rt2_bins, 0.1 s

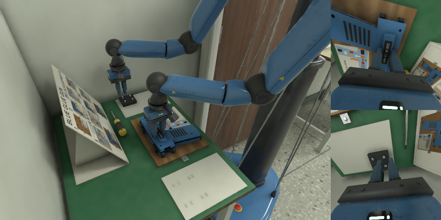R 545 -337 862, 0 0 -100, 99 11 -1, 18. L 470 -31 847, 1 -2 -100, 99 12 1, 25. Base. Camera 661 542 1432, -28 -73 -62, -93 37 -1

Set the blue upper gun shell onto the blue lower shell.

0 128 128 128 128 128 128 206 128 128 125 128 128 128 223 128 128 128
